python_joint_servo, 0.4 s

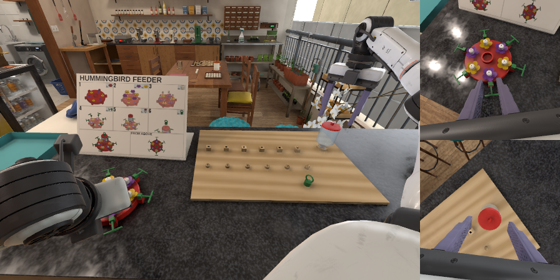R joints 147 81 -128 41 -99 108 -137, 287 -760 151, 0 0 -100, -100 -4 0, 82. L joints 82 13 -79 113 52 -97 81, 470 -36 83, 56 -12 -82, -22 -98 0, 30. Torso joints 371. Base. Head -40 34. Camera 137 -57 438, 63 -53 -56, -65 -76 0
right.servo_j([2.562, 1.416, -2.234, 0.716, -1.731, 1.878, -2.387])
right.gripper.move(0.082)
left.servo_j([1.436, 0.221, -1.382, 1.972, 0.901, -1.701, 1.413])
left.gripper.move(0.030)
torso.move(0.371)
base.move(0.000, 0.000, 0.000)
head.move(-0.702, 0.599)

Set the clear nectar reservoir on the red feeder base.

right.servo_j([2.512, 1.475, -2.233, 0.777, -1.716, 1.819, -2.358])
left.servo_j([1.397, 0.229, -1.419, 1.953, 0.849, -1.657, 1.405])
head.move(-0.700, 0.599)
